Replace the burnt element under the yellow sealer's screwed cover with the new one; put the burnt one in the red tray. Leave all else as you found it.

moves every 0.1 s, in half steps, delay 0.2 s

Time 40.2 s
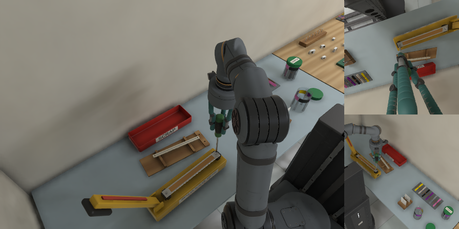C548 R536671388500600500446500416031e540592329

hold
hold
R500500500500500500500
hold
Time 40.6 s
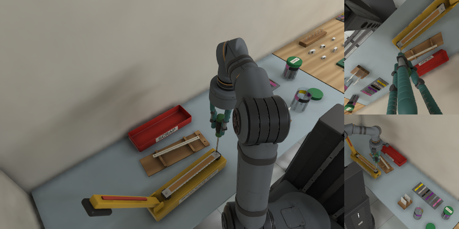C548 R536671388500600500425500434031e540592329

hold
R500508500500498500500
R498514499500486500500
R494510499500448500500
R491504500500408500500
R490504497500388500500
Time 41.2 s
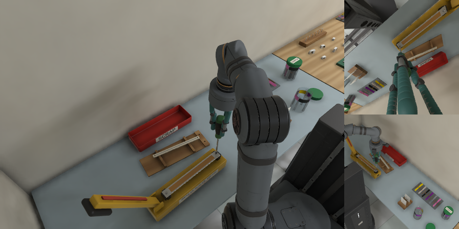C548 R536673388500600500432500427031e540593330

R491504495500384500500
R495504493502384501500
R495504493500384500500
R497504492500384500500e502504487
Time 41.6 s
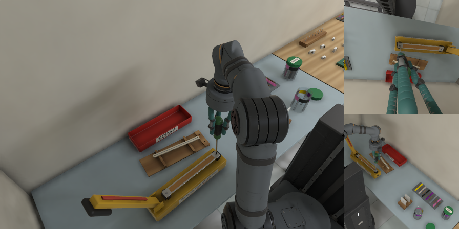C548 R534673387500600500507500400031e539592329

R497504492500384500500
R501504489502384501500
R502504492500384500500
R504504493500384500500
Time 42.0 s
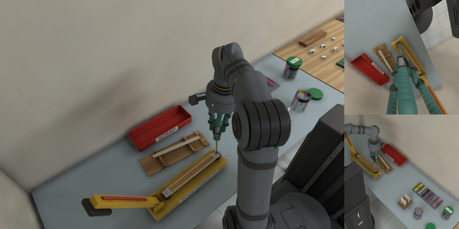C548 R534673385500600500580500440031e539592327

R505504494500384500500
R509504496500384500500
R510502498500384500500
R509502500500382500500
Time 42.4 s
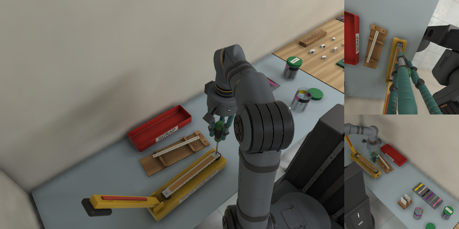C548 R535673383500600500597500522031e540591325

R511502501500382500500
R510502503500382500500
R509502505500384500500
R507502508501384498500
